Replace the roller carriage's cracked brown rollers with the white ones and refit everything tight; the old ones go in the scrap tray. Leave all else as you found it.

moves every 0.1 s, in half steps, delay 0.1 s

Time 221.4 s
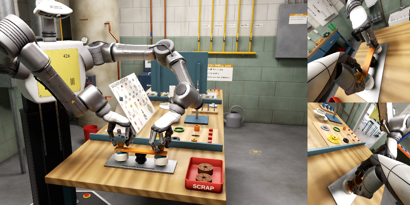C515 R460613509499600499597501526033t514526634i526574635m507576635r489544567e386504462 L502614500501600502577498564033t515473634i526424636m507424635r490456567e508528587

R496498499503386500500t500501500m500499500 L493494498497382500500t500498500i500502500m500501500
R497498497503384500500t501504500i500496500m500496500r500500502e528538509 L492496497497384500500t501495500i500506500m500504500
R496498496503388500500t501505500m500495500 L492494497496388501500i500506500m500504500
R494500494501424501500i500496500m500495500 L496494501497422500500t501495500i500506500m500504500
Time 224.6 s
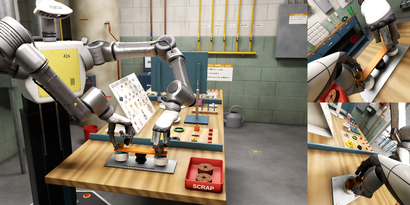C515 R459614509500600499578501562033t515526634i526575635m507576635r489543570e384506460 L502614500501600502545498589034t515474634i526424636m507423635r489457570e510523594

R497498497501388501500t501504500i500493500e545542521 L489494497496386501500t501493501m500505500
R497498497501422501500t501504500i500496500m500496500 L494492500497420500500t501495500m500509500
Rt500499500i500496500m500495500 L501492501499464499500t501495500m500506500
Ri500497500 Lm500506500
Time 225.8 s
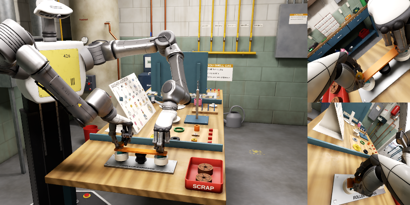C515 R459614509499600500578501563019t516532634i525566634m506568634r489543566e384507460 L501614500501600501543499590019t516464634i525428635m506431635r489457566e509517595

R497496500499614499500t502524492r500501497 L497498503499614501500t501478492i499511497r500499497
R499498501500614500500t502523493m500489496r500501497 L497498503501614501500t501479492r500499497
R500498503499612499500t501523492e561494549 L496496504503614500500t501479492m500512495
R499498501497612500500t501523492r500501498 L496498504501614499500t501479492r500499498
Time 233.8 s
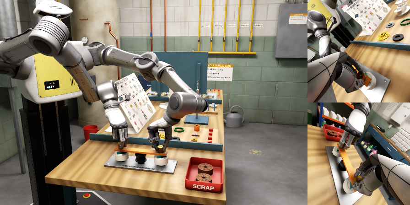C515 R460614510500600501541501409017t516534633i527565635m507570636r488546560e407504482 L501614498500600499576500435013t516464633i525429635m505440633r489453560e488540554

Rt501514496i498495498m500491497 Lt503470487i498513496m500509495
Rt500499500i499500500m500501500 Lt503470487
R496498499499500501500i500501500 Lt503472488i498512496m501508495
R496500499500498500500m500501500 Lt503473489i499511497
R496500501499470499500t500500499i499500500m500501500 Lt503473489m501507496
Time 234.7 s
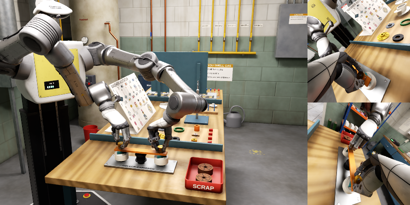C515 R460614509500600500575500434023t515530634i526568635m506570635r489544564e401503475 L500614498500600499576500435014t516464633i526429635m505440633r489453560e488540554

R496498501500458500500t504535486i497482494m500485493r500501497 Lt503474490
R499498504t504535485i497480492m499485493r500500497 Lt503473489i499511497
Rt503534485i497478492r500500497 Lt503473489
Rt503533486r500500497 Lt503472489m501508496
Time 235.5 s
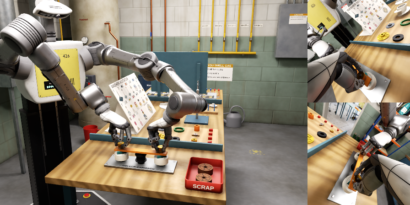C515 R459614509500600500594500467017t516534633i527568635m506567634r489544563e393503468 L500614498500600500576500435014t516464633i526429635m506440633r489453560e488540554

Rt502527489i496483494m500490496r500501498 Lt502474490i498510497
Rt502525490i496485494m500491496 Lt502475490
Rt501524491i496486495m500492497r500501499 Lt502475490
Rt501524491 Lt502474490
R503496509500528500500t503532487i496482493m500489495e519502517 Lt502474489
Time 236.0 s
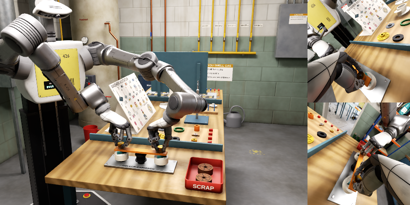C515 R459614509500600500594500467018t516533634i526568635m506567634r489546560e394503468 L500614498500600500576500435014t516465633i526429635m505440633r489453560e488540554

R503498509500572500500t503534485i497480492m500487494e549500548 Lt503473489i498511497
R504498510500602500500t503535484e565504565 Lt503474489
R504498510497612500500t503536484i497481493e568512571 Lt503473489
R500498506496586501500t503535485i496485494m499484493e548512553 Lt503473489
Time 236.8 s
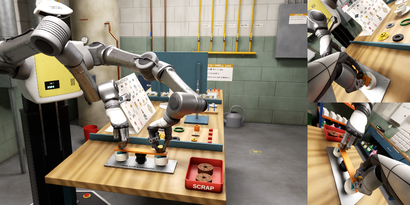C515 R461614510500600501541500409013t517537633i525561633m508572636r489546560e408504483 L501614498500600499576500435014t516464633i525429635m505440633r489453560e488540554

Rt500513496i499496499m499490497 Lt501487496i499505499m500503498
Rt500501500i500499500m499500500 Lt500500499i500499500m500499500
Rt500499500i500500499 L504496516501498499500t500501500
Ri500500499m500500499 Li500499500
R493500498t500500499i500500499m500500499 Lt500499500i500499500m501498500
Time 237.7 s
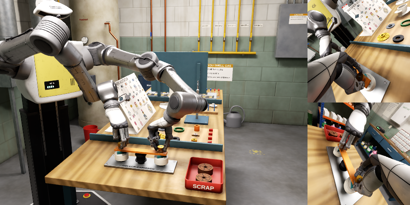C515 R460614510500600500542500409022t516533633i526566634m507576636r489546560e408504482 L501614499500600500577500436024t515470633i525425635m505434634r489453560e489540555

R497484497t499492501i499513501m499505500r500499506 L497482503t499506501i500494501m502489501r500502507
R497466500t499492501i500511501m499507500r500499506 L497464503t499507501i500491501m501492501r500501505
R499448501500498500500t500497501i501503501m500501500 L497446506500496500500t500503501i500496501m500498501r500501505
R499438501500488500500t500497500i501500500m500501500r500499503e476452495 L497436514500488500500t499503500i500496500m500498501
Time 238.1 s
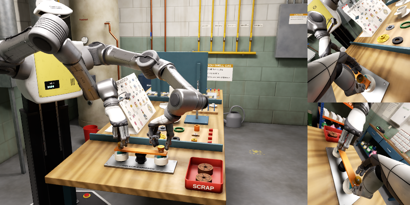C515 R460611510500600500542500409043t514523634i525581635m507583636r489544568e406502482 L502611499500600500577500436042t514477634i525417636m507420635r489456568e490537555

R497436500500474500500t499496500i500502500m500503500e466450488 L499436525500476500500t499505499i500495499m500496500
R496440501499466501500t499492500i500507500m500508500e461454482 L502442534500466500500t499509500i500491500m500492500r500500501
R497446500500464500500t498490500i500510500m500510500e459462478 L502446537500462500500t498510500i500489500m500490500e537458559
R499450501500462500500t498489500i500511500m500511500 L501448538501462501500t498511500i500489500m500489500e533460560
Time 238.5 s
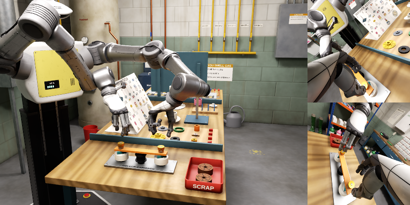C515 R460598510500600500555500417052t513518634i526584636m507587636r489543571e400491480 L502598504501600500586499448054t513483634i525410635m507415635r489457571e497527565

R497450500500462500500t498489500i500511500m500511500 L502446537500460503500t498511500i500489500m500489500
R496450499500464500500t498489500i500510500m500510500 L501448535499462501500t498510500i500491500m500490500
R499450499501464499500m500505500 L501452535499464501500i500495500
R497460500501470499500t500497499 L501460527501472501500i500500499
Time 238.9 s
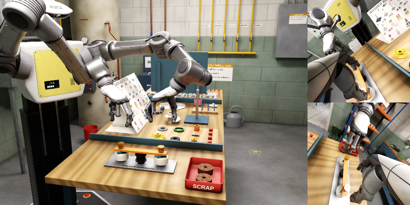C515 R460588510500600499576500435080t511504635i526599636m507601636r489543571e391483476 L503587511501600500597499474083t511497634i526395636m507401636r489457571e504517580

R497472500500480500500m500499500 L501472518501480501500i500502500
R499484499500490500500 L498486510500488500500i500502500
Li500502500
R497498500 Li500503500
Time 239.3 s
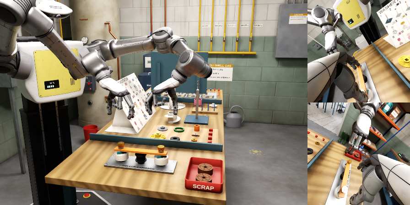C515 R460582510500600499585500448085t510501634i526601636m507602636r489543571e384480473 L503581515500600500599500490087t510500634i525396635m507398636r489457571e507513588

hold
hold
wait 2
R494498497 L499498501
R493500496
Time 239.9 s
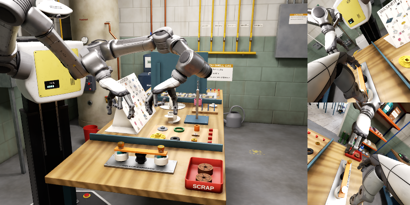C515 R460581510500600500585500448085t510501634i526601636m507602636r489543571e384480473 L504581516500600500600500490085t510500634i525398635m507398636r489457571e507513589

hold
hold
R497498500
hold
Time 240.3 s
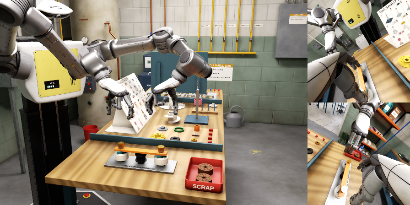C515 R460582509500600500585500448085t510501634i526601636m507602636r489543571e384480472 L504581516500600500600500490085t510500634i525398635m507398636r489457571e507513589

hold
hold
hold
hold
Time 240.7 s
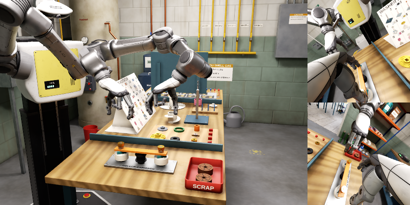C515 R460582509500600500585500448085t510501634i526601636m507602636r489543571e384480472 L504581516500600500600500490085t510500634i525398635m507398636r489457571e507513589

hold
hold
hold
hold
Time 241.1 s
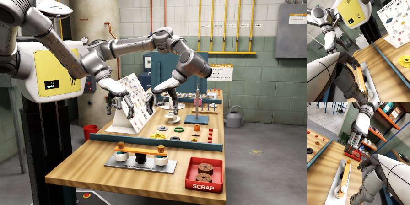C515 R460582509500600500585500448085t510501634i526601636m507602636r489543571e384480472 L504581516500600500600500490085t510500634i525398635m507398636r489457571e507513589

done
